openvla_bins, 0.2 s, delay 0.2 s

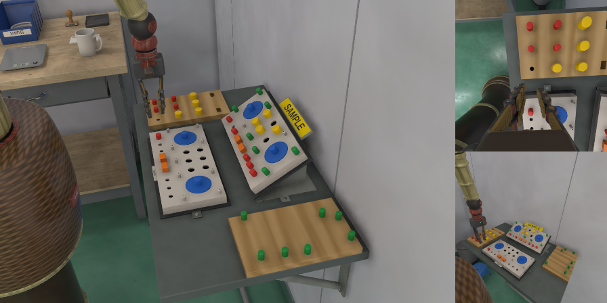R -231 -137 1470, 4 81 58, 97 -16 16, 27. Base. Camera 848, -4 -80 -60

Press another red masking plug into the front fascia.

123 118 154 128 128 128 52 128 128 128
